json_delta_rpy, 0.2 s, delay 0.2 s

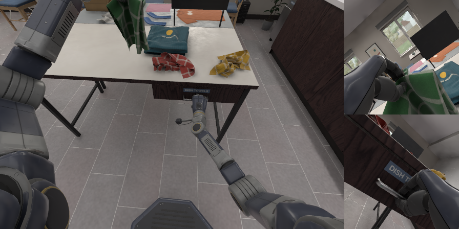R 703 -74 690, 79 0 -61, 61 1 79, 0, tips 15 42 123, 21 50 125, 5 46 123, -13 49 122, -28 56 109. L 775 249 1141, 64 -6 -77, -76 6 -64, 0, tips 16 -46 121, 21 -60 125, 4 -59 124, -13 -55 122, -27 -57 109. Base. Head 5 52. Camera 111 7 1302, 61 5 -79, 9 -100 0

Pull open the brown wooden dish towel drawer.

{"left": {"position": {"x": -0.3, "y": -0.2, "z": 0.3}}}
